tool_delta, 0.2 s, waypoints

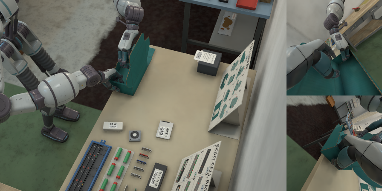R -182 1497 1213, 44 89 -13, 33 -2 94, 3, tips 21 48 152, 30 71 153, 7 71 152. L -124 1385 1304, 9 96 -26, 35 21 91, 55, tips 21 -20 153, 30 -96 155, 6 -96 155. Base. Camera 2352, -2 79 61, 100 3 0

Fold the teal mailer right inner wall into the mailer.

R502500501500499500497t508530487i499482493m500486492 L495472523500500502501t500500500i500500500m500500500 B500500500
